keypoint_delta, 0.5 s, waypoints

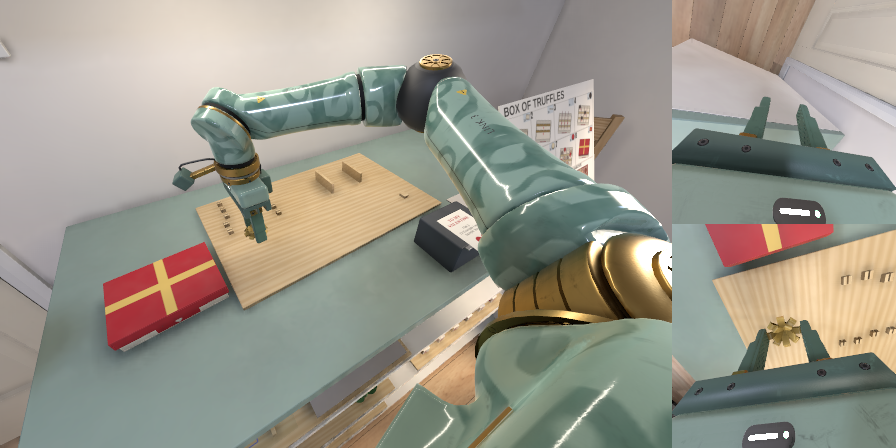R -160 351 381, -1 100 0, -58 -1 82, 45. L -526 359 68, -31 91 29, -66 -42 62, 38. Base. Head -46 42. Camera 1239, 0 67 75, 100 0 0

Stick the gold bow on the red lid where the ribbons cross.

R383498426494501508505501492 L500500500 B500500500 E501500
